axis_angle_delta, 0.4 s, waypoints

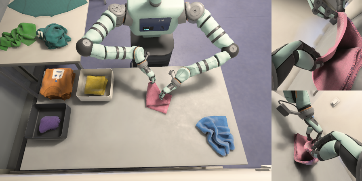R 430 -30 872, 21 14 -97, 80 54 25, 0, tips 14 35 103, 19 48 105, 3 47 104. L 522 31 818, 33 -36 -87, -59 65 -49, 1, tips 14 -31 104, 19 -46 105, 3 -44 104. Base. Camera 926 -114 1797, -42 -2 -91, 2 100 -3

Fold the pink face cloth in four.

right position: 1.0 2.0 0.0; rotation: 0.17 -0.24 -0.96 2.4; thumb: 0.1 1.0 -0.4; index: -0.1 -0.9 -0.4; middle: 0.0 -0.2 -0.1
left position: 2.0 1.0 0.5; rotation: 0.13 0.15 -0.98 11.6; gripper: 0.0; thumb: 0.0 -1.5 -0.6; index: -0.2 1.1 -0.4; middle: 0.0 0.2 -0.1
base: 0.0 0.0 0.0
